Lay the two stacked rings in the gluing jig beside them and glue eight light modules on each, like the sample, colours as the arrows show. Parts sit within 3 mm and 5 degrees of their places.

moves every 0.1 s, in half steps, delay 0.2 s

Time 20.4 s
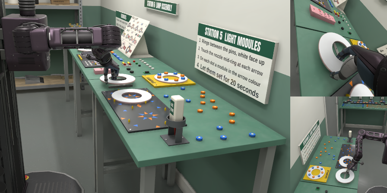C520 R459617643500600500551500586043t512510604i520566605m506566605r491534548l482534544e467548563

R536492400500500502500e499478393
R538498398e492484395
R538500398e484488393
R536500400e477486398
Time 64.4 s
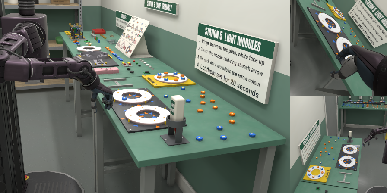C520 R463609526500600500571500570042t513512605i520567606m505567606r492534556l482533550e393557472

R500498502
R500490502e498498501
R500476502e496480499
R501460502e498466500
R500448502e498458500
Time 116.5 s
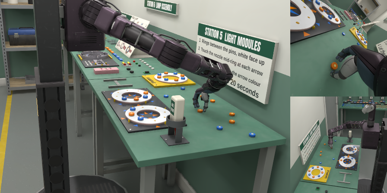C520 R564623570500600500451500587033t513516604i520561606m505561605r492533556l482533550e525554521

Rt501500500i500496500m500496500
Rt500503499i500498499m500498499r500500499
Rt501508497i499496498m500496498r500500498l500500498
Rt501514496i499495498m500496497r500500497
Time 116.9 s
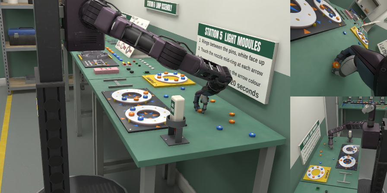C520 R564625570500600500451500587020t513522605i520554606m505554606r492533556l482533550e525556523

Rt501513497l501500498
Ri499494499m500494498r500500498l501501498
Rr500500498
Rr500500498l500500498
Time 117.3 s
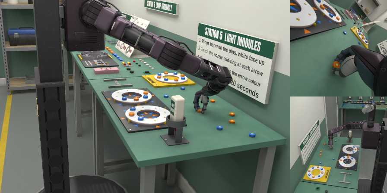C520 R564625570500600500451500587017t513524604i520554605m505554604r492533553l482533548e525556523

Rr500500498l500500498
R498492501
R498476501r500500498l500500498
R487458501
R465446500
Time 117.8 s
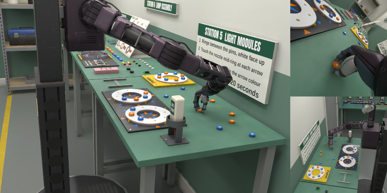C520 R564624570500600500451500587017t513523604i520553605m505553605r492533550l482534545e525556522

R435450497r500501498l500501499
R410468497e468472425
R394486496e465478430
R390496497e461484437
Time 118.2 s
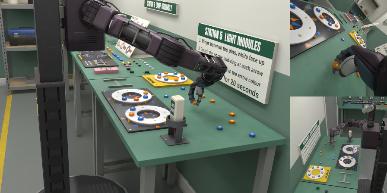C520 R556615570501600500451501587017t513523604i520553605m505553605r492534548l482534544e523551513

R388500496e461488446
R388500496
R392500497
R390500497
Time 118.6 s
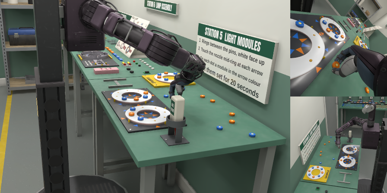C520 R534614569501600499451501587017t513523604i520553605m505553605r492534548l482535543e515547500

R392500497
R396502498
R414510498
R441522498
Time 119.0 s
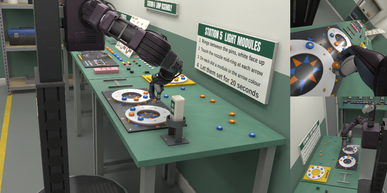C520 R512614568501600500451501587017t513523604i520553605m505553605r492534548l482535543e508545492

R467528500
R487526501
R498518501
hold
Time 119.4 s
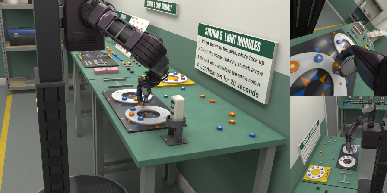C520 R501619567500600500451500587017t513523604i520553605m505553605r492534548l482535543e505547490

R500502502
hold
hold
Rt500512497r500501499l500501499
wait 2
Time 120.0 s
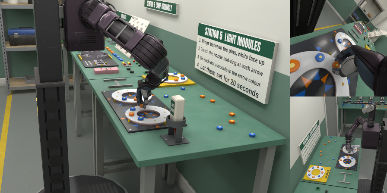C520 R501620567500600500451500587017t513523604i520553605m505553605r492534548l482535543e505548490

hold
R501502504500498500500t500506498i500497499m500497499
Rt501500500i500501500m500499500
R499502504t500498500i500502500m500502500
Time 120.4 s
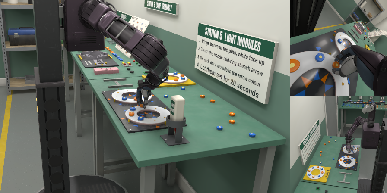C520 R501620567500600500451500587017t512523604i520553605m505553605r492535547l481535542e505548490

Rt500496500i500504500m500505500
Rt500490500i500512500m500512500r500500501l500499502
R500498502t500489500m500512500r500499503
R500494502t500493500i500509500m500508500r500499506l501498505
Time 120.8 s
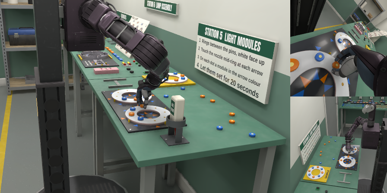C520 R502621568500600500450500587022t513521604i520555605m505555605r492535547l481535542e505548491

R500488500l500499502
R509478498500504500500l501499504
R524472495500510500500r500500502l500499503
R552474490500520500500r500500502l501499503
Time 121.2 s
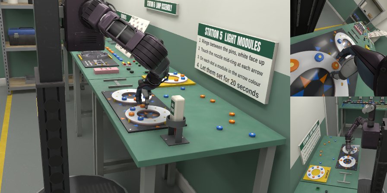C520 R502620568500600500450500587042t512512604i520567606m505566605r492534552l482534546e505548490

R574482483500528500500
R589488478500534500500r500500502l500500501
R594494477500538500500
R596498477500538500500
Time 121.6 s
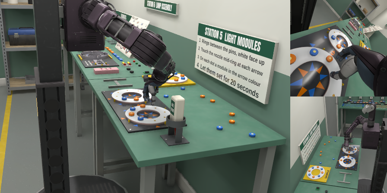C520 R511615565500600500461500592043t512511604i520567605m505566605r492534554l482532549e504544488

R596500477500538500500e507492504
R596500477500538500500
R596500475499538498500
R594500477499536498500
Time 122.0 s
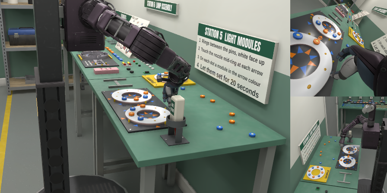C520 R530614560499600500487499599043t512511604i520567605m505566605r492534556l482533550e504542488

R594500477499536498500
R596500477500538500500
R596498477500538500500
R594498477499538498500
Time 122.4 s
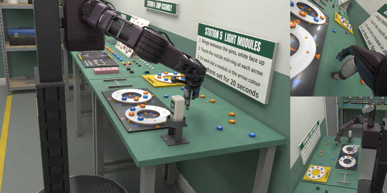C520 R550614555500600500513500599043t512511604i520567605m505566605r492534556l482533550e507543490

R594500477499536498500
R594500477500538498500e533508534
R592504476500538500500
R592512476498536500500
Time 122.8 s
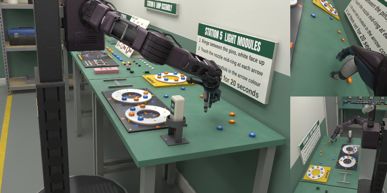C520 R570614550500600500538500592043t512511604i520567605m505566605r492534556l482533550e511545495

R585522479498532500500
R559532487499524498500
R530536493499514498500
R511524498
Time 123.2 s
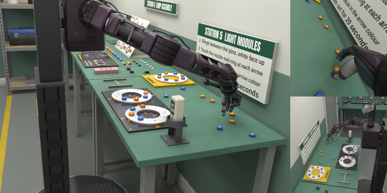C520 R588617545499600501560500580043t512511604i520567605m505566605r492534556l482533550e518548505

hold
hold
hold
hold
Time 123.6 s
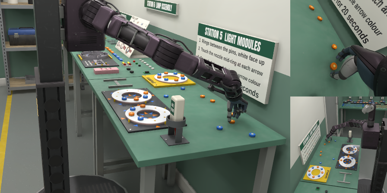C520 R593622544500600500565500576043t512511604i520567605m505566605r492534556l482533550e520552510

hold
R498496500
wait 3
R496510501t500512500i500488500m500488500
R496522501
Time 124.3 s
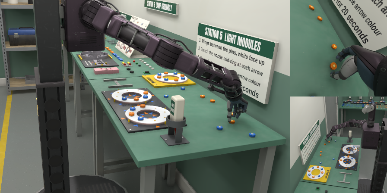C520 R593621544500600500565500576043t512511604i520567605m505566605r492534556l482533550e520552510

R498520501t500512500i500487500m500488500
R497512503t500504500
Rt500499500i500498500m500498500
Rt501504499i499498499m500498499r500500499
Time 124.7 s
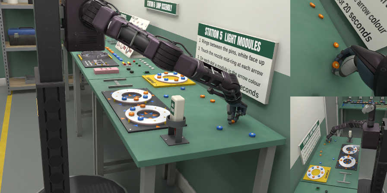C520 R593625544500600500565500576020t512522605i520555606m505555605r492534556l482533550e520554511

Rt501510497i499496498m500497498r500500497l501500498
Rt502514496i499494498m500495498
hold
Ri499493498m500494498r500500498l501500498
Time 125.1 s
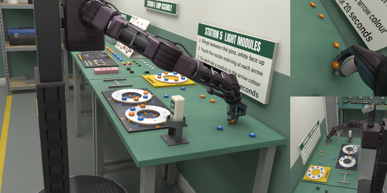C520 R592625544500600500565500576018t512523604i520554605m505553605r492534554l482533549e520554511

Rt501512497r500500498
Rr500500498l500500498
Rr500500498l500500498
R498488500
R498470500r500500498l500500498
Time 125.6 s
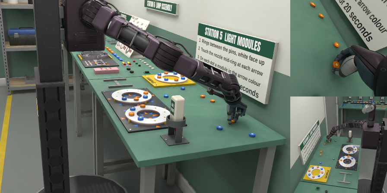C520 R592625544500600500565500576017t513523604i520554605m506553605r492534551l483533546e520554511

R485452505500506500500
R454446514500512500500e478442437
R422454519498518500500r499501499l500501499e466436426
R396474523500524500500
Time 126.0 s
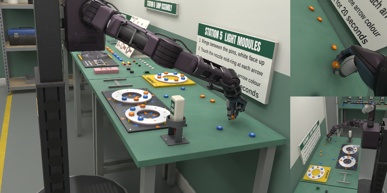C520 R591619545500600500567500575017t513523604i520554605m506553605r492534549l482533544e519551508

R384488528502526500500
R379496527501522502500
R381498517502516500500t500512497r500501499l500501499
R381498507
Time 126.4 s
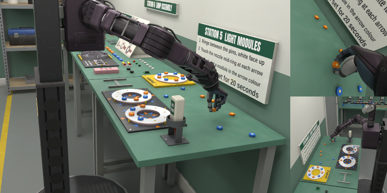C520 R570614549500600499577500563017t513523604i520554605m506553605r491534548l482534543e511540494

R383498493502498500500
R385500481501488502500
R388500468500478502500
R393500458500468500500
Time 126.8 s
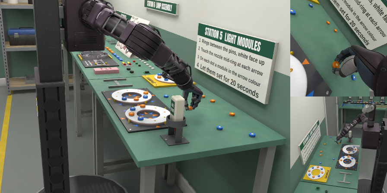C520 R547614549501600500579500561017t512523604i520554605m506553605r491535547l482535543e500539484

R394502452500462500500
R399504449500460502500
R414512455500464502500
R437524469500474500500
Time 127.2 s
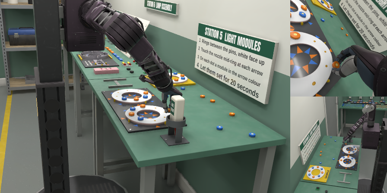C520 R525614540501600500564500577017t512523604i520554605m506553605r491535547l482535543e487531476

R461530483500484500500
R483528494
R496520499500498502500
R500510502
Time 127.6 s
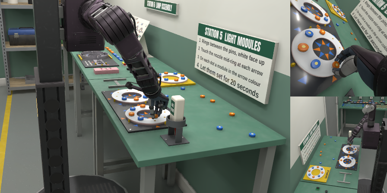C520 R514618534501600500551499586017t512523604i520554605m506553605r491535547l482535543e480526474

R499504504
hold
hold
hold
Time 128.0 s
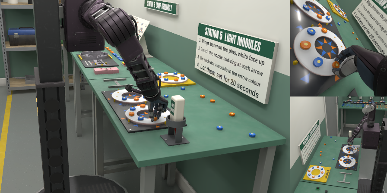C520 R513620534500600500551500586017t512523604i520554605m506553605r491535547l482535543e481527474

hold
R501500502
R501502502t502513496r500501499
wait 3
Rt501506499i500497499m500497499
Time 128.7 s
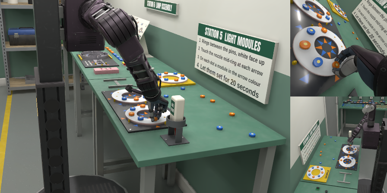C520 R514621534500600500551500586017t512524604i520554605m506553605r492536547l482535543e481528474

R500502500t499500500i500499500m500499500
Rt500498500i500502500m500502500
R500500502500498500500t500496500i500504500m500504500
Rt500490500i500512500m500512500r500500501l500500501
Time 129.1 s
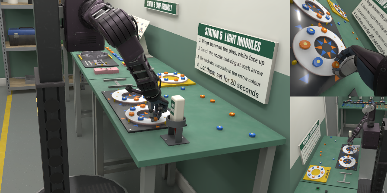C520 R514621533500600500551500586019t512522604i520554605m506554605r492536547l482535542e481528474

Rt500489500i500512500m500513500r500498505l500499502
R500496502t500493500i500508500m500509500r500499504l500498505
R500488502r500499506l500499504
R509478506500504500500r500499504
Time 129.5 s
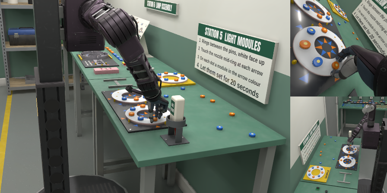C520 R514621534500600500550500587040t512513604i520565605m506565605r492535549l482534544e482527474

R525472514500508500500r500499504l501500501
R553474527500516500500r500500502l501500501
R580482537500524500500l500500501
R596490545500528500500r500500501l500500501
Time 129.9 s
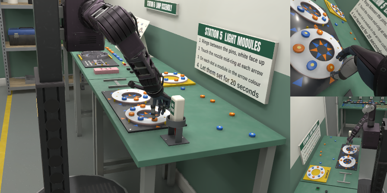C520 R517616535500600500553500585042t512512604i520566605m506567605r492534554l482533547e481526474

R602496547500530500500l500500501
R604498545498530500500l500500501
R605498541499532498500l500500501e563536537
R606498531500534498500
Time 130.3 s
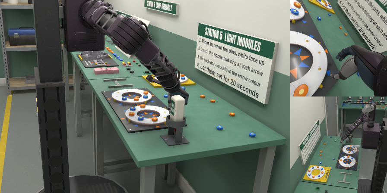C520 R537615544499600500569500573042t512512604i520566605m506567605r492534556l482533549e490533478

R611498518500534498500
R609500499500536500500l501500501
R609498483499536498500
R603498465499536498500
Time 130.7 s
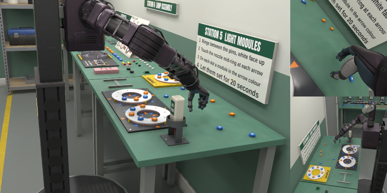C520 R559615549499600501584500555042t512512604i520566605m506567605r492534556l482533549e502540486

R594500448499536498500
R587498434499534498500
R584500423498532500500
R578500420500530500500
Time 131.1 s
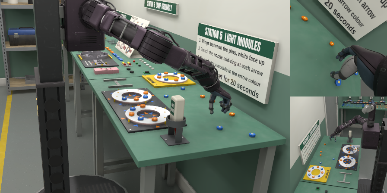C520 R579614541500600500595500532042t512512604i520566605m506567605r492534556l482533550e509543493

R577502417500530498500
R572510420499530498500
R565520427499528498500
R545532447499518498500
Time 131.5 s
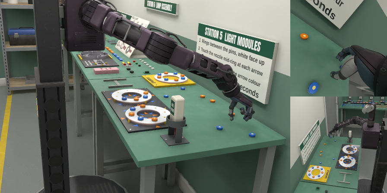C520 R595615525499600501599501511042t512512604i520566605m506567605r492534556l483533550e514545498

R526536469498510500500
R510526486
hold
R496500499499500498500
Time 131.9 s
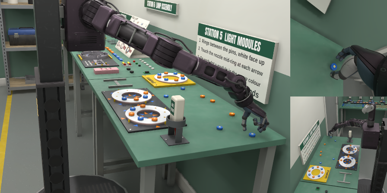C520 R604621516499600501600501500042t512512604i520566605m506567605r492534556l483533550e519550507

hold
hold
hold
hold
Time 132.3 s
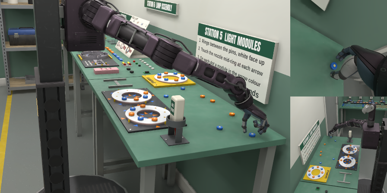C520 R604622515500600500600500499042t512512604i520566605m506567605r492534556l483533550e519551508

R498496501
hold
R498496501
R498496501
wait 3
R496510501t500512500i500488500m500488500
R496520501
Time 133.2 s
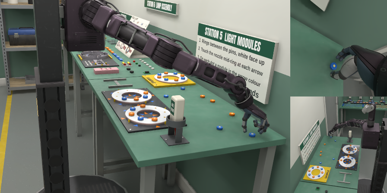C520 R604621515500600500600500499042t512512604i520566605m506567605r492534556l483533550e519551508

R497520503t500512500i500488500m500488500
R498512501t500503500i500494500
Rt500498500i500498500m500498500
Rt501504499i499498499m500498499r500500499l500500499
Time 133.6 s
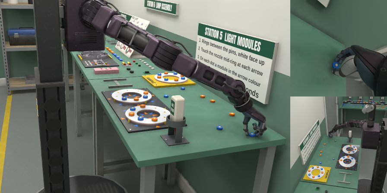C520 R604625515500600501600500499020t512523605i520555606m506555605r492534556l483533550e520553509

Rt501510497i499496498m499497498r500500497l500500498
Rt502514496i499495498m499496498
Rl500500498
Rt501512497i499493499m500494499r500500498l500500498
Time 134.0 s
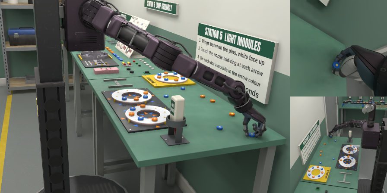C520 R604625515500600500600500499018t513523604i520553605m505554605r492534554l482533549e520553510

Rm500494498r500500498
Ri499493498r500500498l501500498
Rr500500498
R497490503
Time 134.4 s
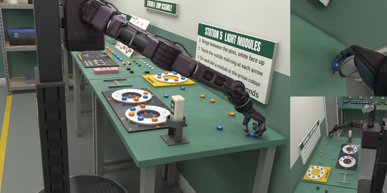C520 R604625515500600500600500499017t513523604i520553606m505553605r492534552l482533547e520553510

R497474503i499494498m500495498r500500498l500500498e499478485
R488456509500498500500
R467444525500492500500
R443450542500486500500r500501498l500501499
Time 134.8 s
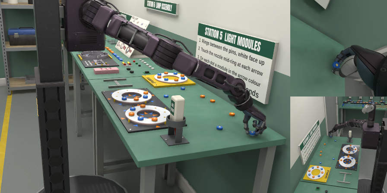C520 R604622515500600500600500500017t513523604i520553605m505553605r492533550l483533545e520552508

R425468558500480500500
R414486568500476500500
R409496571500474500500
R406498566500474502500
